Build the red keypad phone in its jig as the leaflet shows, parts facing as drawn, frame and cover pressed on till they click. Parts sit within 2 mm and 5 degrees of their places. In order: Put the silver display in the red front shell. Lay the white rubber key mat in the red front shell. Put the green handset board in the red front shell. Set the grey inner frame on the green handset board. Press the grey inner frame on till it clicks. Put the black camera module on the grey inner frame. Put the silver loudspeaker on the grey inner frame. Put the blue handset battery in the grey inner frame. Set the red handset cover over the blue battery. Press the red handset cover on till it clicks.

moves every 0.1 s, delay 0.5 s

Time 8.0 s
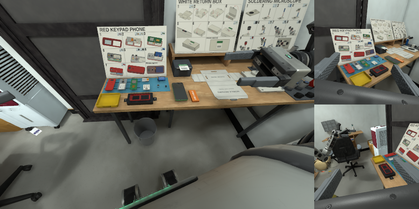C550 R554543314401512511511495599110e619568244 L406544299557507582581513443110e401589207

hold
B505500504
B518500514
B534501526
R498501503 B546502536
L498501501 B552502540
B551501539
B542501533
B528501523
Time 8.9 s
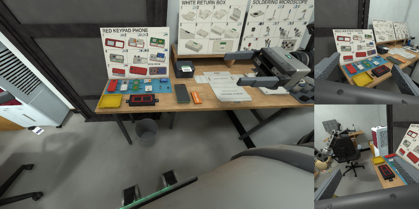C550 R554543314401512511511495599110e620569241 L406544299557507582581513443110e401589207

L501499498 B512501510
L502499499
R502500498 L502499499
hold
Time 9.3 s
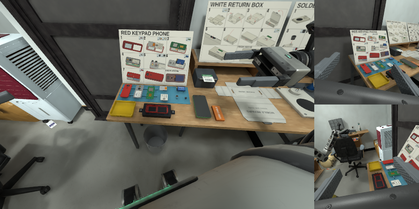C550 R554543314401512511511495599110e620568240 L406544299557508582581513443110e402589206

hold
hold
R493509510499500494492
R486519521498500489481
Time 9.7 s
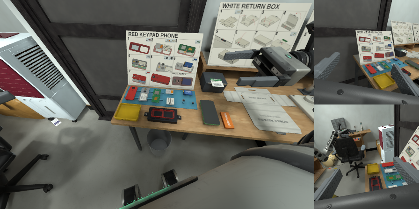C550 R554543314401512511511495599110e619568244 L406544299557507582581513443110e401589208

R482526527498501485500
R481529529498501483489
R480530530497501483500
R480530531497501483490
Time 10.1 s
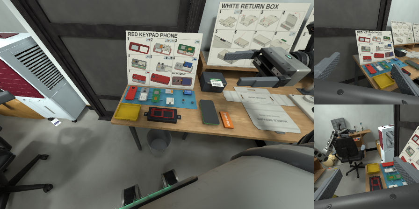C550 R554543314401513511511495599110e619569244 L406544299557507582581513443110e401589207

R480531531498501483500
R481532532498501482489
R481532532498501482500
R481533531498501483489e476442550
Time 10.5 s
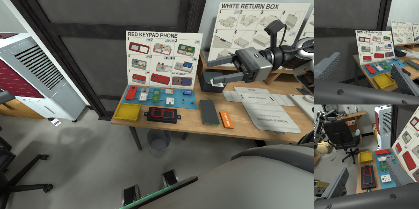C550 R546555326407535510510497599080e624559255 L406544299557507582581513443110e401589207

R482535531498502483500
R482536531498502483500
R482536530498501483500
R482538528498501484500e446479544
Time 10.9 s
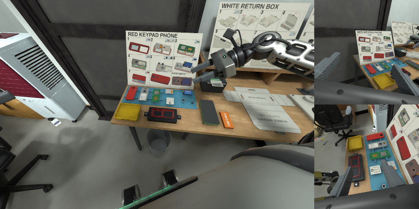C550 R537568339419558509510498600059e624538273 L406544299557507582581513443110e401589207

R484539526498501486500e447489538
R487538523498501487500e453501531
R491533515499501492500e467507521
R495524507500500496500e478504512
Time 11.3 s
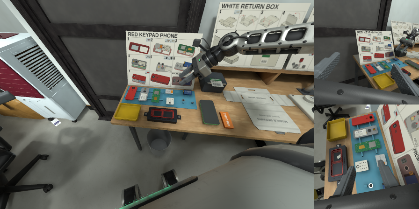C550 R529584352437577507511499599048e611517294 L406544299557508582581513443110e401589207

R499513503e488501506
Re496500502
hold
hold
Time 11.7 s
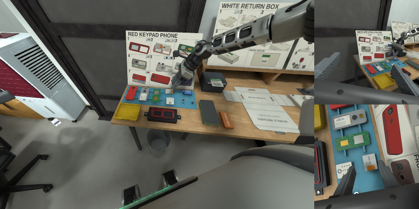C550 R523600362453588505511501599048e589512311 L406544299557508582581513443110e401589207

hold
R499507499e493498502
R498513499501500500500e487497504
R498513499e486496504
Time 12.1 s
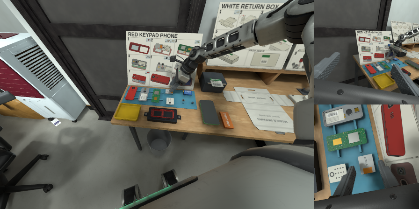C550 R522605364455589505511500599048e583514314 L406544299557507582581513443110e401589207

R499509500501500500492e488496503
R500506500e491497502
R501504500
hold
hold
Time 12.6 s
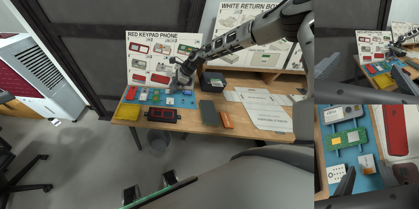C550 R522608363455589505511500599048e580513315 L406544299557507582581513443110e401589207

R499500500500501499497
hold
R500500500500500500500
hold
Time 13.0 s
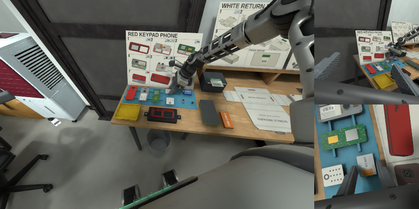C550 R522611363455589506511499599040e576512316 L406544299557507582581513443110e401589207

R500500500500500500496
hold
hold
hold
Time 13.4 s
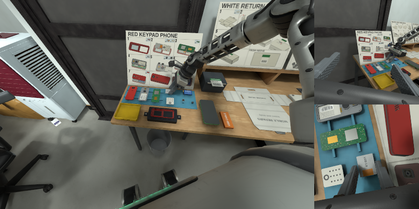C550 R522611363456590507512499599037e576512316 L406544299557507582581513443110e401589207

R500493499
R499485497
R494479487499500499500e504482492
R489478474e504477490
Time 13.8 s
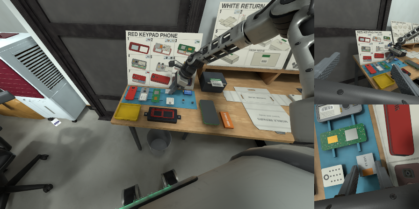C550 R522611363456589506512499599035e576512316 L406544299557507582581513443110e401589207

R485481464499500498500e502475489
R483487458499500497500e498477490
R481493455499500497500e493480492
R481497454499499497500e492487495
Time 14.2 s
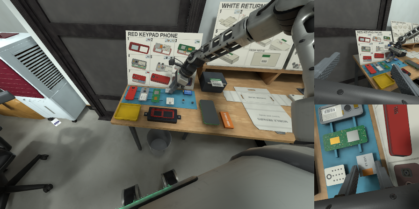C550 R521608363456589507512498599035e576509315 L406544299557507582581513443110e401589207

R481502454499499497500e495496499
R482505456499500497500e497504503
R485509465e497509506
R490511476499501499500e498512507
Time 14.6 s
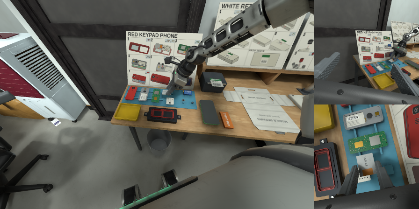C550 R516600348458591505512500599035e577499311 L406544299557507582581513443110e401589207

R495511487e500513507
R498509496e501511505
R500505500e501508503
hold
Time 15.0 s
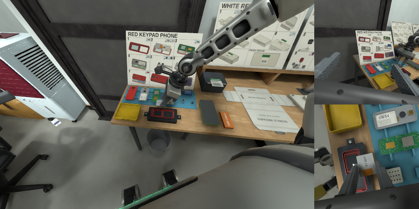C550 R507600328463593504511500599035e574496310 L406544299557507582581513443110e401589207

R500500500
hold
hold
R500504500500500499500
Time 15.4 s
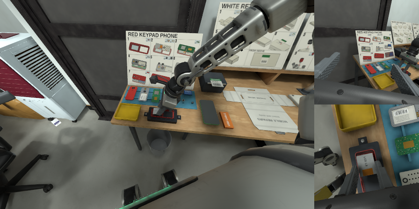C550 R504605322464593504512501599035e573501313 L406544299557507582581513443110e401589207

R500508500e497506503
R500508500e501508503
R500505501e503509503
Re502506502
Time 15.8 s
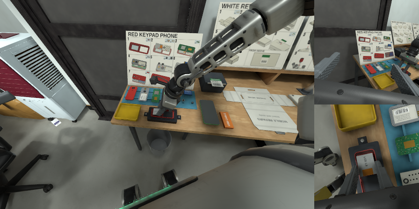C550 R504605322464593504512501599035e574501313 L406544299557507582581513443110e401589207

hold
R500500500
hold
R500500500500500500505
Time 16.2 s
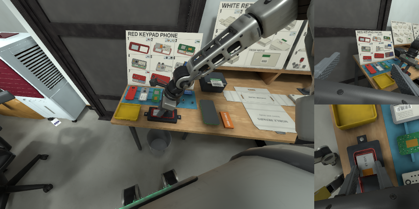C550 R504608322465593504512501599035e573503314 L406544299557507582581513443110e401589207

hold
hold
hold
hold
R500499500e503503500
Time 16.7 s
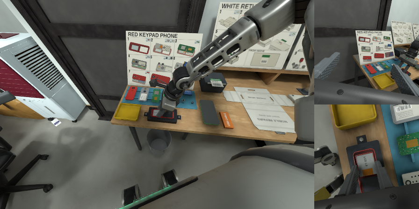C550 R504608322464593504512501599035e574505314 L406544299557507582581513443110e401589207

R500495500500500500507e507501498
R500487500e509496495
R500478500500500500517e511490492
R500470499e513488490
R499467499e515488489
R500471500
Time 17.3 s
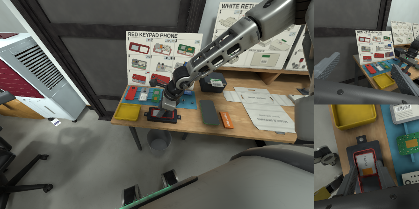C550 R504608322465593504512501599040e574505314 L406544299557507582581513443110e401589207

R500479500
R500489500
R500496500
hold
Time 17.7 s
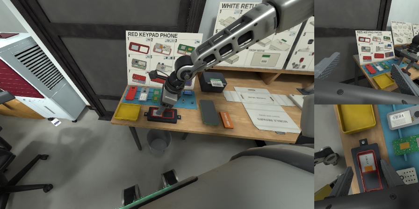C550 R504597322464593504512500599060e579502311 L406544299557507582581513443110e401589207

hold
hold
R501500502
R505499505501501499500
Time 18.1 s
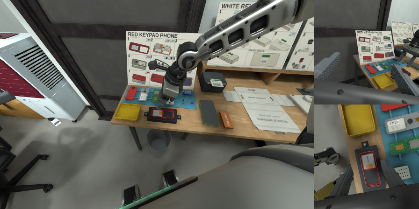C550 R504589322465593504512500599060e583498308 L406544299557507582581513443110e401589207

R511496510502503499500
R517494515504504498500
R523492520505505498500
R529490523505507498500
R534488525505508498500e522497482
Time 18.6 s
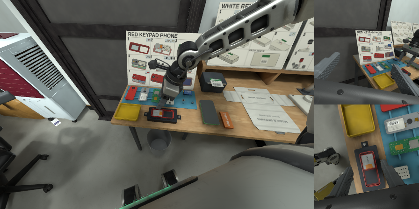C550 R505589322465593504512500599060e583499308 L406544299557507582581513443110e401589207

R538487525505509498500
R542487524505510498500
R545488522505511498500
R547489519504511499500e528508475
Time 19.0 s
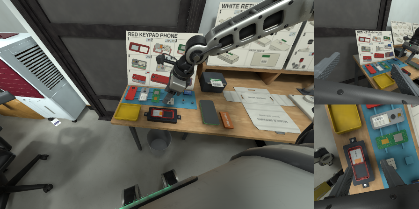C550 R513586330467594512519494598060e589498304 L406544299557507582581513443110e401589207

R546492515503511500500
R543496510501510500500
R539501505500509501500
R533505502499508503500
